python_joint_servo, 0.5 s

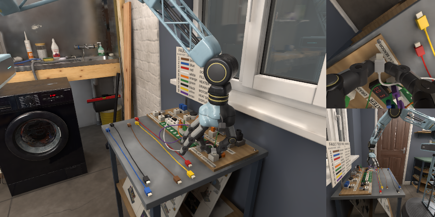R joints -3 67 -37 87 -124 -46 -25, 761 -247 64, 3 6 -100, -83 56 1, 12, tips 0 -21 175, 30 105 171, 0 14 177, -30 105 170. Torso joints 648. Base. Camera 354 -707 447, 40 84 -36, 90 -44 -2
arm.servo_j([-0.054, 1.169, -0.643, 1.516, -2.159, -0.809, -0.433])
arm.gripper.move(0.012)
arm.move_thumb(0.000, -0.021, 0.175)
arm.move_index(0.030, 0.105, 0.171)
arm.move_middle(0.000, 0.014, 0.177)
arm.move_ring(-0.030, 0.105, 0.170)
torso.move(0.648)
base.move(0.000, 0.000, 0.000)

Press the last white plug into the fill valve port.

arm.servo_j([0.103, 1.138, -0.485, 1.487, -2.133, -0.916, -0.775])
arm.gripper.move(0.000)
arm.move_thumb(0.000, -0.017, 0.174)
arm.move_middle(0.000, 0.009, 0.176)
